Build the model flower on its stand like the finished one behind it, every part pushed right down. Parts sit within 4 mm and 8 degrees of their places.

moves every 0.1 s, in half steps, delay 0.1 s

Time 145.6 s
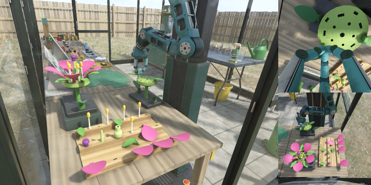C524 R501580500499600499548500412000t500492653i507504653m493504653e556530437

R503532499t500521487i472484478m527484479
R503538499t500532476i461477459m538478462
R503536499t500534473i459476455m540477458
Rt500533474
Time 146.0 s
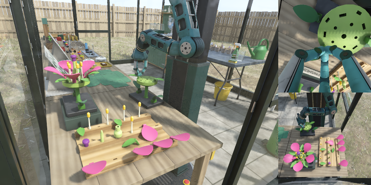C524 R501583499499600500548501412000t500494651i505503653m495503651e556529437

Rt500532475
hold
hold
R503500499t500529478i463478461m536479464
R503480499t500512490i479488481m520489483
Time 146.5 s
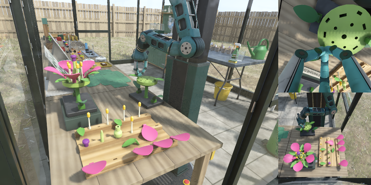C524 R501583499498600500548501413000t500495651i505503653m495503651e556529437

R503462499t500490499i505503497m494503498
R501458492499500497500t500480501i517510500m483510501
R487470476496498494500m483510502
R466484464494498494500
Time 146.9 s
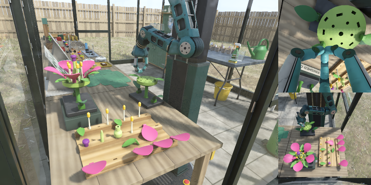C524 R502578499500600499548499412000t500490650i507504651m493504650e557530438

R453494453495500492500
R447502447495500492500
R442510437495500492500
R444514426496500492500
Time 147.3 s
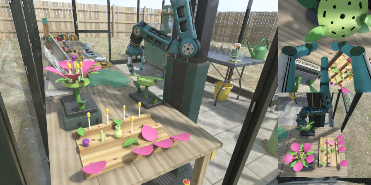C524 R495575491505600496549494413035t500474652i522513652m478513652e558533453

R452518417501500496500
R458522410502500501500
R466526405504498506500
R471526402505498508500
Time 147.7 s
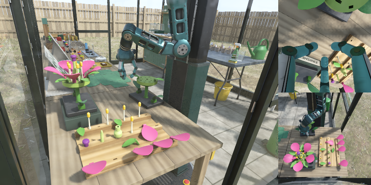C524 R483578472509600496548492413035t500474652i522513653m477513652e550536467

R476526402505498510500
R479528401504498512500
R482530398506496513500
R484528398508496513500
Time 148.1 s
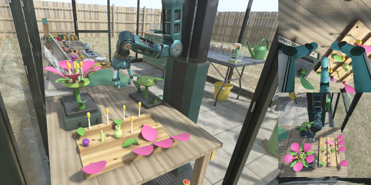C524 R478584452501600501550501413035t500474652i522513653m477513652e540537471

R487528402507498515500
R488528409505498515500
R491524424505498510500
R494518445504498508500
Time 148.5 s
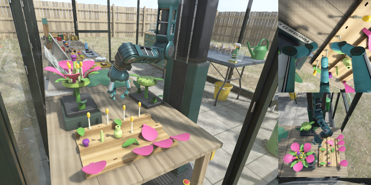C524 R475590431490599508551512415035t500474652i522513653m477513652e530538464

R498510470
hold
hold
hold
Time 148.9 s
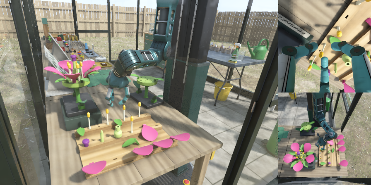C524 R474593424486599509551515415035t500474652i522513653m477513652e526538459

R500500500500500500500
R500506500
R500528500503504499500
R500554500504506495500
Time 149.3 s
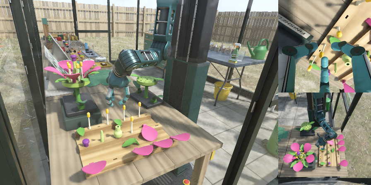C524 R474593424486599509551515415035t500474652i522513653m477513652e526538459

R500574500506508494500
R501580498506510494500
R501570498
R500554500501504498500
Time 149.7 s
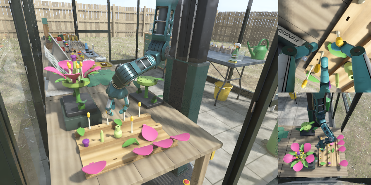C524 R474607424491599514547517413035t500474652i522513653m477513652e523537454

R502538501
R500526500
R500514500
hold
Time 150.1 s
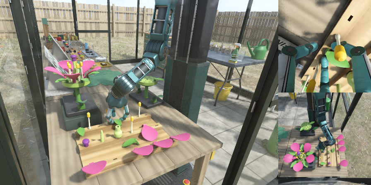C524 R474616424492599515545517412035t500474652i522513653m477513652e521537450

hold
Ri501501500
hold
Rt500502500i498499500m502499500
Rt500508500i493496500m507496500
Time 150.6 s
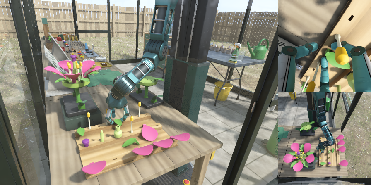C524 R474617424492599515545517412035t500474652i522513652m478513652e520537450

Rt500511500i491495500m510494500
Rt500511500i490494500m510494500
Rt500503499i496497498m505497498
Rt500508496i489493494m511494494
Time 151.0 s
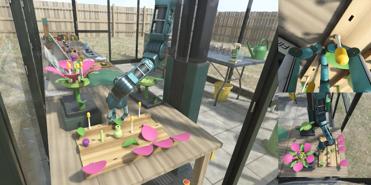C524 R474617424492599515545517412014t500485652i514508652m486508653e520537450

Rt500512494i483490490m516490490
Rt500513494i482490490m517490490
hold
Rt500503498
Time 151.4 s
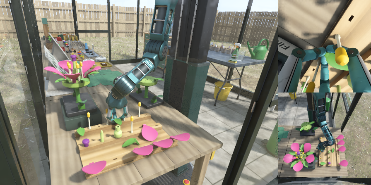C524 R474617424492599515545517412004t500495647i511507651m488507651e520537450

R500498500
R500490500
R499478502
R499466502
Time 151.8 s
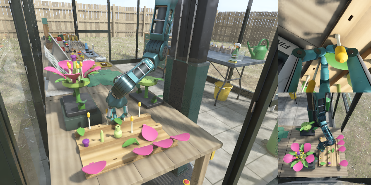C524 R474615424492599515545517412004t500495647i511507651m488507651e521537451

R499452502
R496438505497504503500t500502499
R493430512490510505500m517491490
R489440526485520507500
